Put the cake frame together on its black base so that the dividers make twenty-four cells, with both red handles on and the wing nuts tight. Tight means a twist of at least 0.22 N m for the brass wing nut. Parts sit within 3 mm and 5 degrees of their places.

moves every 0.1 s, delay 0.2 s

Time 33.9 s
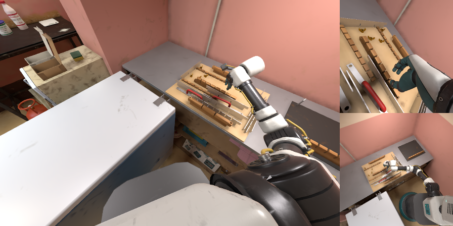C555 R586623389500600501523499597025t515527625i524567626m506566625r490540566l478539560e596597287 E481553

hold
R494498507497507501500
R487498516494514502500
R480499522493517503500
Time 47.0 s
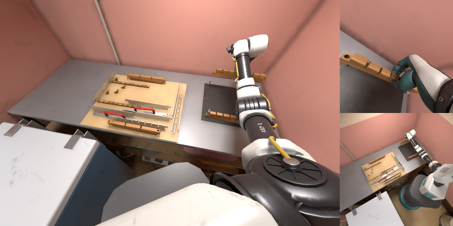C555 R603614410512599494528502596012t512530624i525555625m506558626r490543556l478542551e572588314 E481553

hold
R499498498t506533486
hold
hold
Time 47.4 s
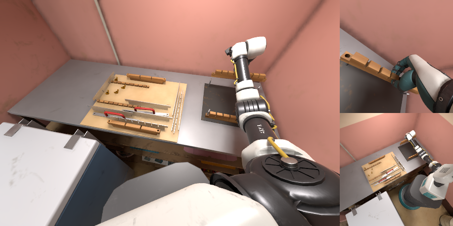C555 R603615410515599495527501596012t513530624i525555625m506558626r490543556l478542551e573590313 E481553

Rt507533486i495485493
hold
hold
R499496498
Ri496482492m499484491
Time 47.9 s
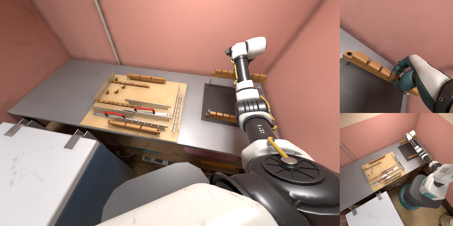C555 R602615410515599495527501596012t514530624i524556625m506557625r490543556l478542551e573590313 E481553

R499496498501502500500
R500497499501503500500t504533486m502486492
R500497499501503500500m505489494
R500497499501503499500
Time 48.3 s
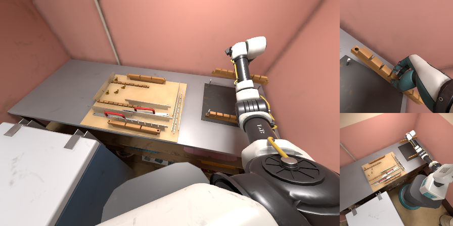C555 R602614410515599496527500596012t516529624i523557626m501555624r490543556l478542551e573590313 E481553

R499498498502504499500t501533486m500487493
hold
R499497498501502500500
hold
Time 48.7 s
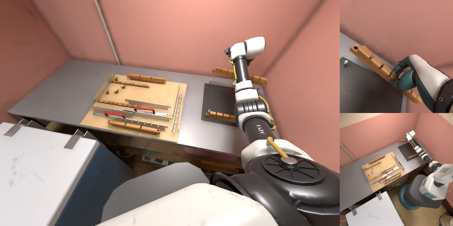C555 R603614410515599496532498595012t517529624i523557626m508556624r490543556l478542551e572590313 E481553

hold
hold
hold
hold
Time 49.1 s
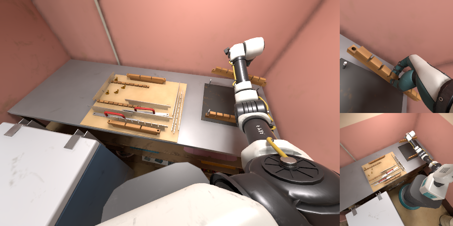C555 R603614410515599497534498594012t516529624i523557625m509556625r490543556l478542551e572591313 E481553

hold
R500495498
R500493498
R499493498500499500500
R499496498499497500500
R499498498499497499500
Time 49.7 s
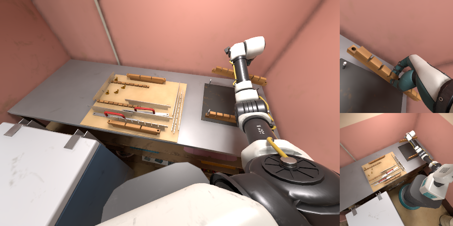C555 R603613410515599497534498594012t516529624i523557625m509556625r490543556l478542551e572590313 E481553

R500498499499497499500
R499498499499497500500t500533486i497483493m496485492
R499498498500497500500
R499499498500497499500
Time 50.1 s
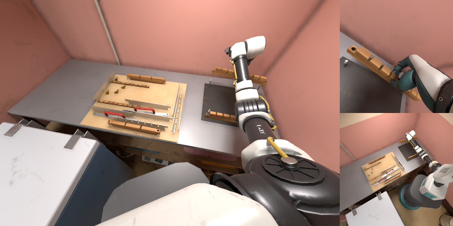C555 R603614410516599496530499596012t516529624i523557625m509556625r490543556l478542551e572590313 E481553

R500499498499497499500t502533486i498483492m500487493
R500497499499497500500
R499497498499497500500
R499498498500497500500
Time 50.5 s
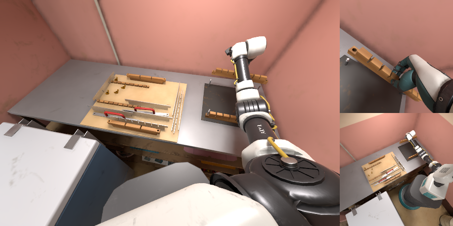C555 R603614410516599496525500597012t514530624i523556625m504556625r490543556l478542551e573590313 E481553

R499499498500497499500i496485493
R500498498499497499500
R500498498499497499500
Ri498482493m501485493
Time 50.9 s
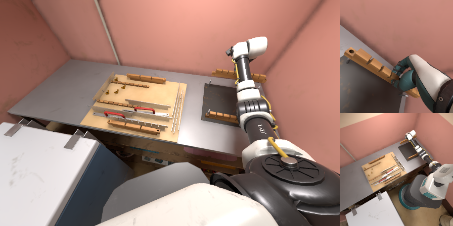C555 R603614410517598496521500598012t513530624i523557625m504557625r490543556l478542551e573589313 E481553

R499498498500499500500
hold
Ri496485493m500484492
hold
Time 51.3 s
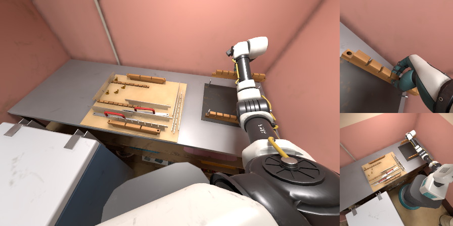C555 R603615410517598495519501598012t513530624i525555626m506558626r490543556l478542551e573589313 E481553

hold
Rt506532487m498483491
hold
hold
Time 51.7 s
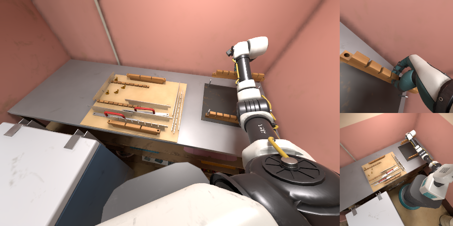C555 R603614410517598495519501598012t512530624i524555625m509558626r490543556l478542551e573589313 E481553

R499497498502503499500t506533486i497485493m495482490
R498497498503507498500
R497497498504508497500
R498497498504508496500t505533486m503487493
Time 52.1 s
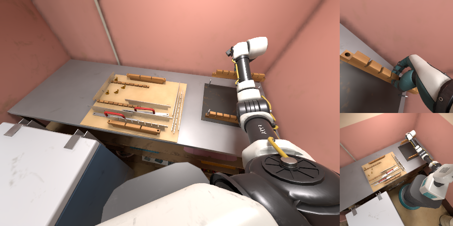C555 R603614410518598496521500598012t513530624i524556625m504557626r490543556l478542551e573589313 E481553

R498498498504508496500
R498498498504508497500
R498498499
R499499500
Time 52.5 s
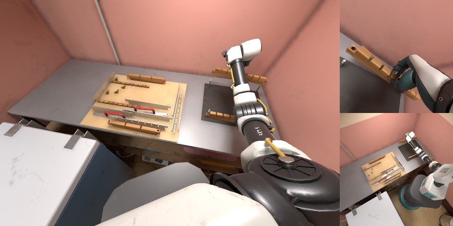C555 R603614410522598500533493594012t516530624i525557626m504557625r490543556l478542551e572593312 E481553

R498499499500501500500t502533486i495483492m501486492
R498499497
R499498496
R501498496
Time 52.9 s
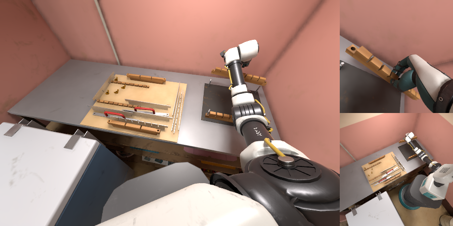C555 R602615410523597500536492593012t516530624i523557625m505556625r490543556l478542551e571594312 E481553

hold
R501498499
Rt501533486i498482492m499486493
R499498501
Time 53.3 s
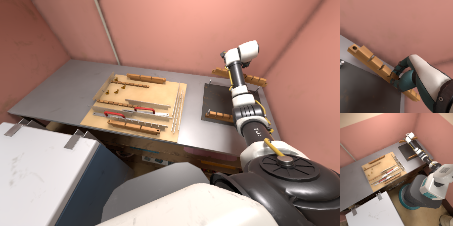C555 R603615409523597500536492593012t515530624i522557625m506556625r490543556l478542551e571594311 E481553

R498498500
R497498499
R497498497
R498498496
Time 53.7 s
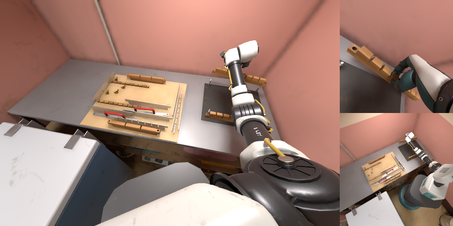C555 R603616410523597500536492593012t514530624i520557625m506557625r490543556l478542551e571594311 E481553

R500499497
R501500498
hold
hold
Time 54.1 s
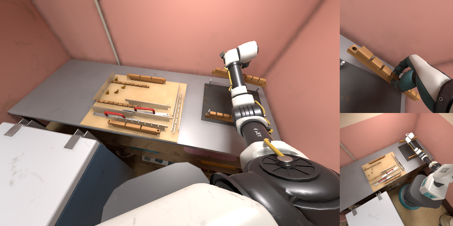C555 R602616410523597500536492593012t514530624i520557625m506557625r490543556l478542551e571595311 E481553

R499497499
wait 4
Rt501532487i500481492
hold
Rt501533486i497484493
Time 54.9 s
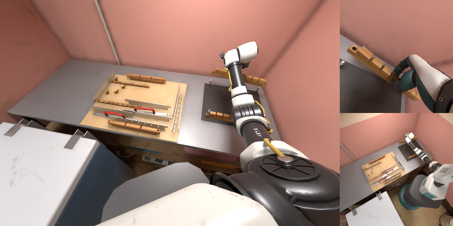C555 R603617410523597500536492593012t514530624i520557625m506557625r490543556l478542551e571595311 E481553

Rt505534486i494494497m499483491
Rt510533486m498482490
R500499498500499499500t511532487i497490496m496481490
R500503498499498499500t512531487i497488494m496480489
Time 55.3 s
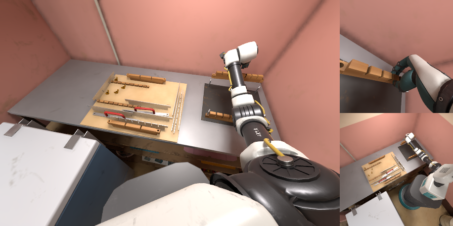C555 R602617410523597500536492593011t507531623i524553624m509558626r490543556l478542551e571595311 E481553

R499507499498498499500t509531487i496483492m501484491
R499509499498498499500i496483493m497483491
R499506499499498499500m496482490
Rt508532487m501484492
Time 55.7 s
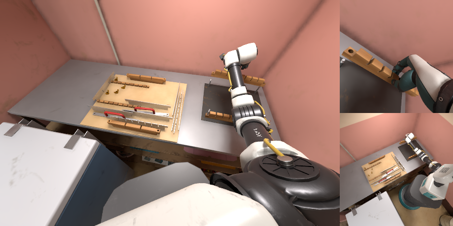C555 R603619410524597499534493594012t512530624i524556625m508558626r490543556l478542551e571595311 E481553

R499498498
Rt505533486i496485493m495482490
hold
hold
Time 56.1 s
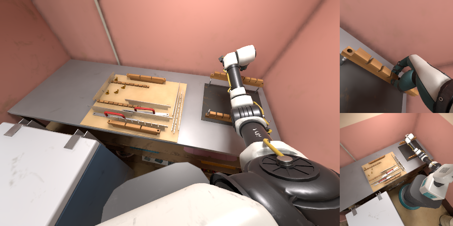C555 R603621410524597499532493594012t514530624i525556625m510557626r490543556l478542551e570595311 E481553

Ri496484493m502486493
Ri496483493m503488494
hold
Rm500485492
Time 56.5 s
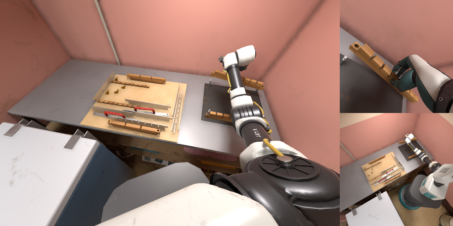C555 R603621410524597499532493594012t516530624i525557626m503556625r490543556l478542551e570595311 E481553

hold
hold
R499494498t503533486i495484493m498484491
R499492498
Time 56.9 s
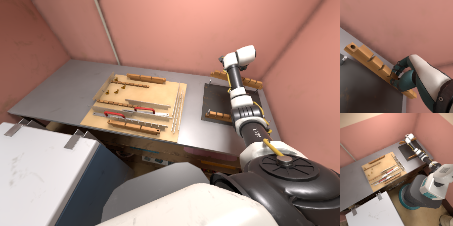C555 R603621410524597499532493594012t516530624i526557625m507557626r490543556l478542551e570595311 E481553

R499490499
R499490499
R499490499m496483490
R499491498
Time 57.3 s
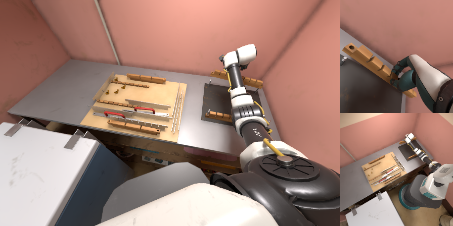C555 R603619410524597499532493594012t516530624i526556625m509557626r490543556l478542551e570595311 E481553

R499491498
R500491498m502487493
R500494498500498500500
R499498498500497500500
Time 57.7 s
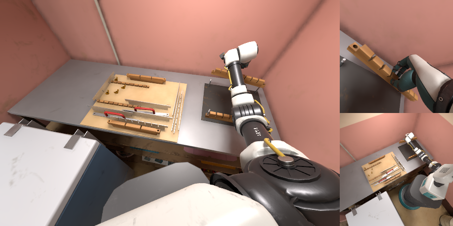C555 R603617410524597499532493594012t515530624i525557625m502556625r490543556l478542551e571594311 E481553

R499500498499497499500
R499500498499497499500i495483492m500485492
R499500498500496500500
R500500498500496500500
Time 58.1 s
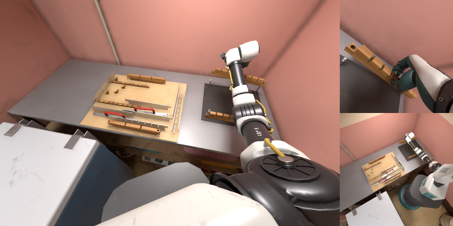C555 R603616410525597499529494595012t515530624i525557625m505557625r490543556l478542551e571594311 E481553

R500499498500496499500
R500500498499497499500
R499500498500497500500
R499500498500497500500
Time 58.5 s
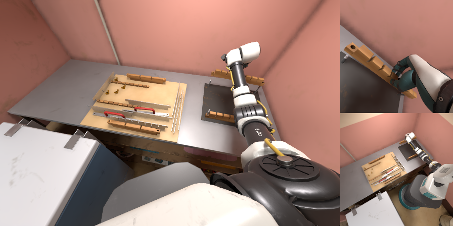C555 R603617410525597500524494597012t515530624i525556625m505557625r490543556l478542551e572594310 E481553

hold
R499498498500499500500
hold
hold
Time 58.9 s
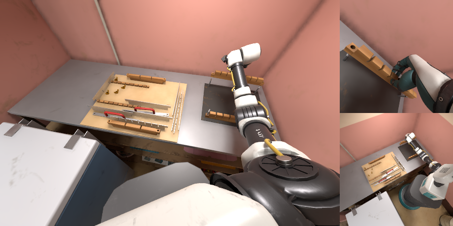C555 R603618410525597500520495598012t515530624i525556625m505557625r490543556l478542551e573594310 E481553

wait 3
R499495499
R499493499
R499491498
R499492498
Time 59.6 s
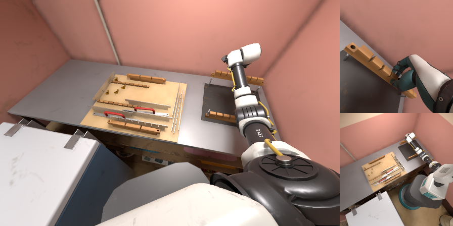C555 R603618410525597500520495598012t515530624i525556625m505557625r490543556l478542551e573594310 E481553

R499495498500500499500
R499499498499501498500
R498502497499501497500t502533486i495482492
R498502497499501497500
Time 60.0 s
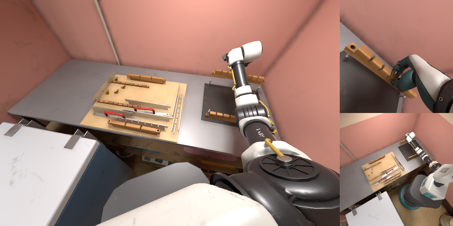C555 R603616410526597500520494598012t515530624i525556625m505557625r490543556l478542551e573594310 E481553

R498502497500501497500
R498501498500501497500
hold
Rt506534486i492485493
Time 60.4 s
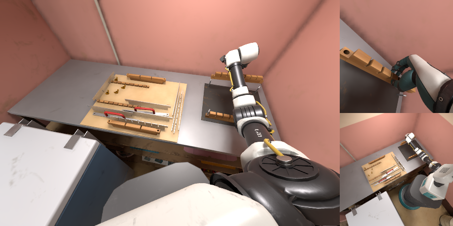C555 R603618409529596499521495598012t513529624i528554625m505558626r490543556l478542551e572595310 E481553

hold
hold
hold
hold
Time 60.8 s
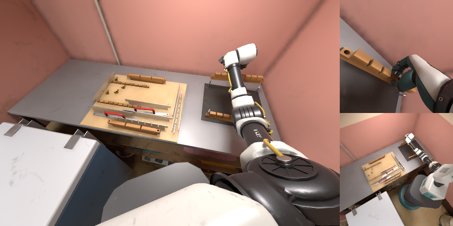C555 R602618409531595498522495598012t513529624i526555625m505558626r490543556l478542551e571596310 E481553

hold
R500497498
R500496498500501500500t507534486i494483492
R499496498500502500500
R499497499501503499500
R499498499501503499500
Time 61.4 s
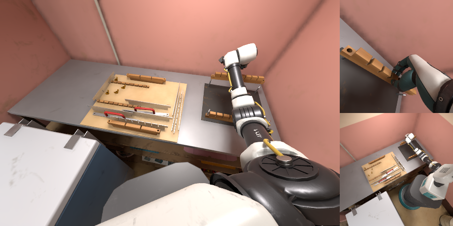C555 R603618409531595498522495597012t514530624i522556625m505557625r490543556l478542551e571595310 E481553

R499498499501503499500
R499497499501503500500t501533486m500489494
R499498499500503500500
R500497499500503499500t500533485
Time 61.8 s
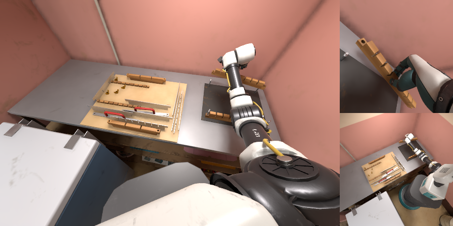C555 R602618409531595498527493596012t518530624i519557625m505555624r490543556l478542551e570596311 E481553

R500497499501503499500
R499497499501504499500t499533485
R499498499
R499498499501502500500
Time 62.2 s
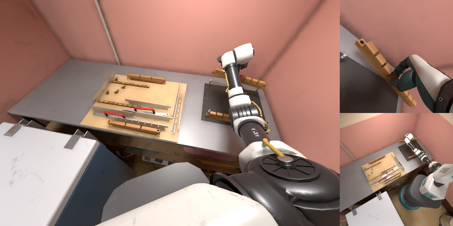C555 R603618410532595497531492595012t517530624i519557625m505555625r490543556l478542551e569595311 E481553

hold
Rt500533486m500487493
hold
hold
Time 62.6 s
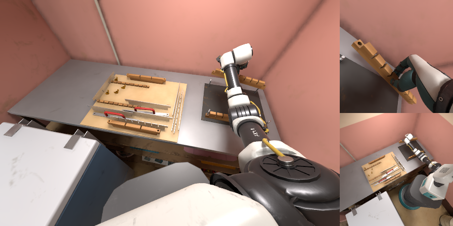C555 R603618410532595497533492594012t515530624i519557625m505556625r490543556l478542551e568596312 E481553

hold
Rt499532486
hold
hold
